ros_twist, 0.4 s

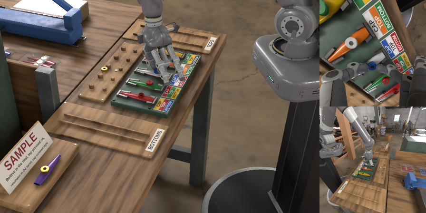R 448 -224 26, -5 15 -99, -30 94 16, 18, tips 0 -23 157, 30 115 165, 0 18 160, -30 116 164. Base. Camera 790 1213 976, -19 -78 -60, -97 23 1

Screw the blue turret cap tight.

twist: {linear: {x: 0.001, y: 0.001, z: -0.001}, angular: {x: 0.01, y: 0.00, z: -2.08}}
gripper: {position: 0.003}
thumb: {thumb_x: 0.000, thumb_y: 0.000, thumb_z: 0.000}
index: {index_x: 0.000, index_y: -0.020, index_z: 0.013}
middle: {middle_x: 0.000, middle_y: 0.000, middle_z: 0.000}
ring: {ring_x: 0.000, ring_y: -0.023, ring_z: 0.015}
cmd_vel: {linear: {x: 0.000, y: 0.000}, angular: {z: 0.000}}
